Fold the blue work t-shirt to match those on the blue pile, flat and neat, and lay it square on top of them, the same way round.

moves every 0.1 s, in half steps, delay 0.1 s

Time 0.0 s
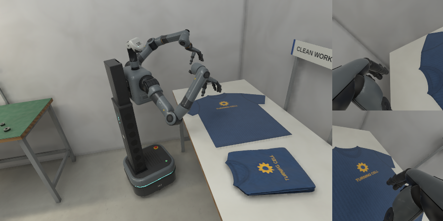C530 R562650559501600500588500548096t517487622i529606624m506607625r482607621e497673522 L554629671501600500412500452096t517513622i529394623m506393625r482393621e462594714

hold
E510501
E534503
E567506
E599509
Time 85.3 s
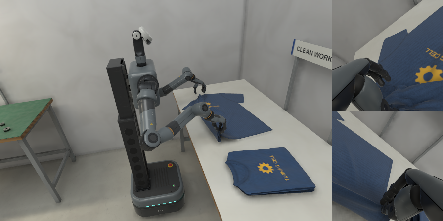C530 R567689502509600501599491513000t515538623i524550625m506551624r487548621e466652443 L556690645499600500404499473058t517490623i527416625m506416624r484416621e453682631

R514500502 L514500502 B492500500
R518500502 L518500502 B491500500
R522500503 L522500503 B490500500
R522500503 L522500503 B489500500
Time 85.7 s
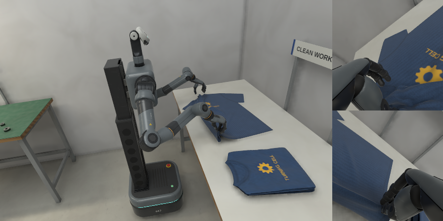C530 R567690502509600501599491513000t515538623i524550625m506551624r487548621e466653444 L556690645499600500404499473058t517490623i527416625m506416624r484416621e453682631

R522498503 L522498503 B488500500
R524498503 L522500503 B487500500
R526500503 L526500503500500498500 B487500500
R526500503 L528500503 B487500500
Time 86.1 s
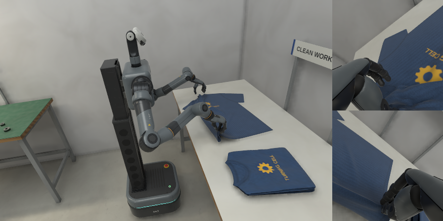C530 R567689502509600501599491513000t515538623i524550625m506551624r487548621e466654444 L556690645499600500404499473058t517491623i527416625m506416624r484416621e453681631

R528500503 L530500504 B486500500
R530500504 L530500504 B485500500
R530500504 L528498503 B485500500
R530498504e530498506 L530498504 B484500500
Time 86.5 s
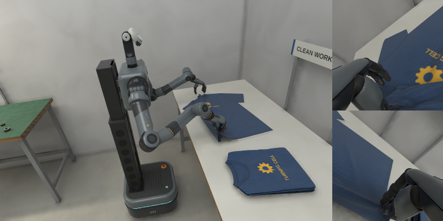C530 R567689502509600501599491513000t515538623i524550625m506551624r487548621e465655445 L556690645500600500404500473058t517490623i527416625m506416624r484416621e452680631

R532500504 L532500504 B484500500
R532500504 L532500504 B484500499
R533498506 L532500504 B483500499
R533500506 L534500504 B483500500
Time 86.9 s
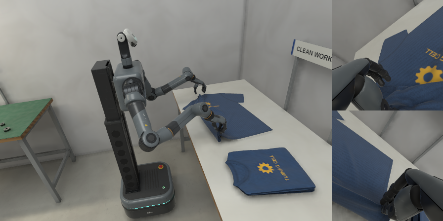C530 R567690502509600501599491513000t515538623i524550625m506551624r487548621e465655446 L556690645500600500404500473058t517490623i527416625m506416624r484416621e452678631

R532500504 L534498504 B483500500
R532498504 L534500504 B483500500
R534500504 L532500504 B483500500
R534500504 L532500504 B483500500
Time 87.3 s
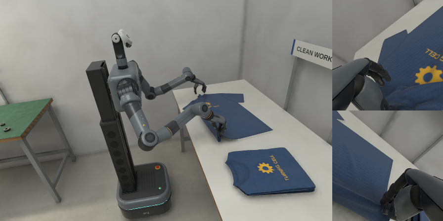C530 R567689502509600501599491513000t515538623i524550625m506551624r487548621e463656448 L556690645500600500404500473058t517490623i527416625m506416624r484416621e451676631

R532498504 L534500504 B483500500
R532498504 L532500504 B484500500
R532500504 L532498504 B484500500
R532502504 L532500504 B484500500
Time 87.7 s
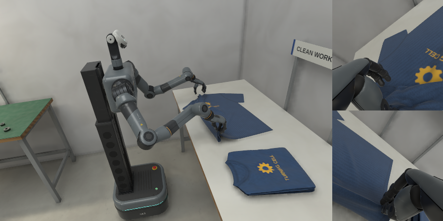C530 R567689502509600501599491513000t515538623i524550625m506551624r487548621e462656451 L556690645500600500404500473058t517490623i527416625m506416624r484416621e449673631

R530500504 L530500504 B484500500
R530498504 L530500504 B485500500
R530498504 L530498502 B485500500
R530500504 L528500501 B486500500
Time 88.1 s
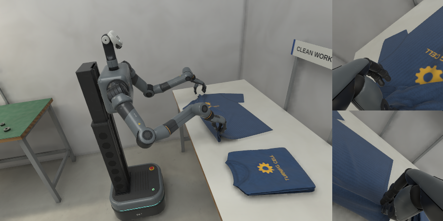C530 R567689502509600501599491513000t515538623i524550625m506551624r487548621e460655454 L556690645500600500404500473058t517490623i527416625m506416624r484416621e448670630

R528500505 L526500503 B486500500
R524500505 L526500503 B487500500
R522498503 L524500503 B488500500
R524498503 L522500503 B489500500
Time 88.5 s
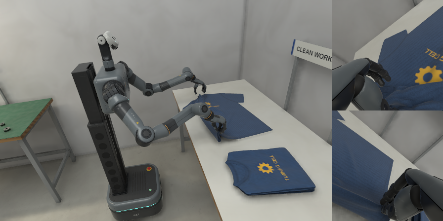C530 R566690502509600501599491513000t515538623i524550625m506551624r487548621e459655456 L556690645500600500404500473058t517490623i527416625m506416624r484416621e447666629

R522500503 L522500503 B489500500
R520500502 L520500502 B490500500
R516500502 L516498502 B491500500
R516498502 L514500502 B492500500
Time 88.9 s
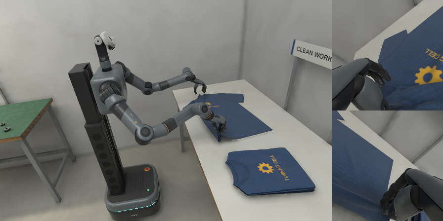C530 R567689502509600502599491513000t515538623i524550625m506551624r487548621e458654458 L556690645500600500404500473058t517490623i527416625m506416624r484416621e447663628

R514500502 L514500502 B492500500
R512500501498500500500 L514500502 B493500500
R510500501 L510500501 B495500500
R510500501 L508498501 B496500500
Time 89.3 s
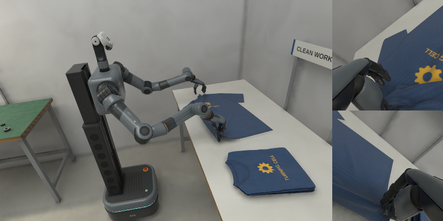C530 R566689502509600501599491513000t515538623i524550625m506551624r487548621e457653460 L556690645500600500404500473058t517490623i527416625m506416624r484416621e446661628

R508500501 L508500501 B497500500
R504498500 L506500501 B497500500
hold
R500500500
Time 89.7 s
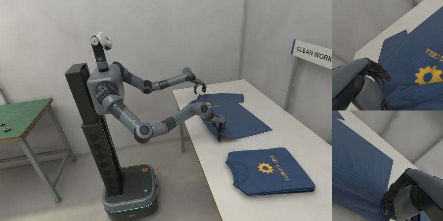C530 R566689502509600501599491513000t515538623i524550625m506551624r487548621e456653461 L556690645500600500404500473058t517490623i527416625m506416624r484416621e446660627

hold
hold
hold
hold
